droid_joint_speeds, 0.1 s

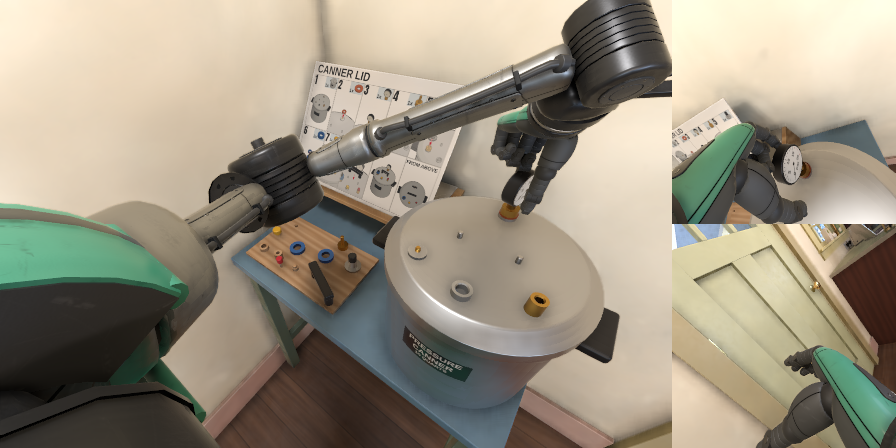R joints -35 0 42 141 31 -20 78, 365 -452 282, 96 22 -16, 23 -97 6, 96, tips 15 -12 123, 21 106 124, 4 106 125, -13 107 122, -28 104 102. L joints 78 23 -58 101 37 -110 72, 545 66 337, -1 0 -100, -95 -32 0, 48, tips 15 -4 124, 15 -91 125, 6 -43 74, -10 -40 66, -21 -39 59. Torso joints 248. Base. Head 38 38. Camera 120 53 605, 55 48 -68, 61 -79 -7

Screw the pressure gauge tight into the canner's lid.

[0.00, -0.01, -0.01, 0.01, -0.01, 0.00, 0.00, 0.00, 0.000, 0.000, 0.000, 0.000, 0.000, 0.000, 0.000, 0.000, 0.000, 0.000, 0.000, 0.000, 0.000, 0.000, 0.000, -0.06, 0.15, 0.04, 0.10, 0.04, 0.25, -0.25, 0.56, -0.005, -0.054, 0.000, -0.002, 0.014, 0.005, 0.000, 0.000, 0.000, 0.000, 0.000, 0.000, 0.000, 0.000, 0.000, 0.000, 0.000, 0.000, 0.00, 0.00, 0.00]
